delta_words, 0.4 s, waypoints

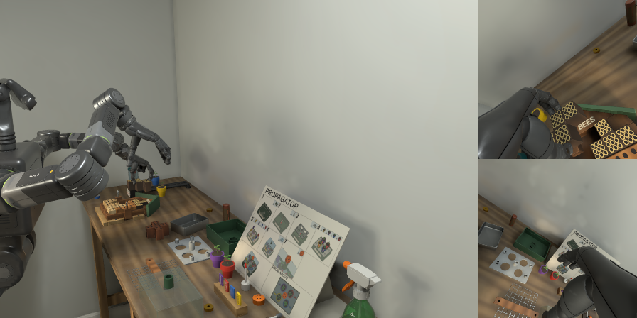R -295 334 1278, 0 100 0, 93 0 38, 96, tips 15 -12 123, 21 106 124, 4 106 125, -13 107 122, -28 104 102. L -461 574 1854, 1 100 1, -87 1 -49, 55, tips 15 -11 125, 24 -81 126, 6 -81 125, -10 -42 56, -22 -42 51. Base. Camera 713, 0 25 97, 100 1 0

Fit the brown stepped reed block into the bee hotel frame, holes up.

R right 0 tipaway 0t500500500 L left 28 down 30 near 9 tipnear 1 cw 1 tipleft 1 close 15t500488499i499506499m500506499r500500500l501500500 B500500500
